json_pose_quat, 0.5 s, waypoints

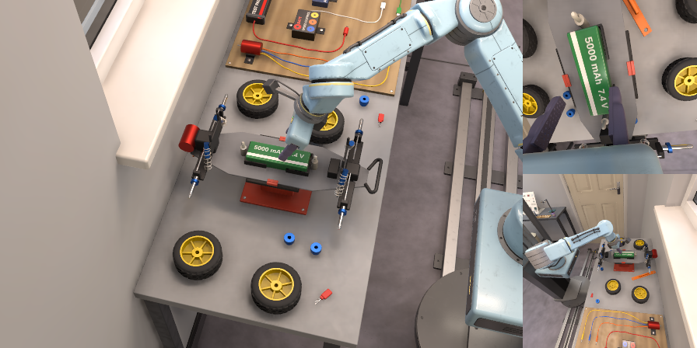R 630 -24 190, 39 2 -92, 0 -100 -2, 60. Base. Camera 466 809 1301, 15 -53 -83, -97 -25 -2
{"arm": {"position": [0.630, -0.024, 0.190], "rotation": [0.010, -0.980, 0.002, -0.198], "gripper": 0.060}, "base": [0.000, 0.000, 0.000]}

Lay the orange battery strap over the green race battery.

{"arm": {"position": [0.649, -0.071, 0.230], "rotation": [0.062, -0.952, 0.249, -0.164], "gripper": 0.024}}
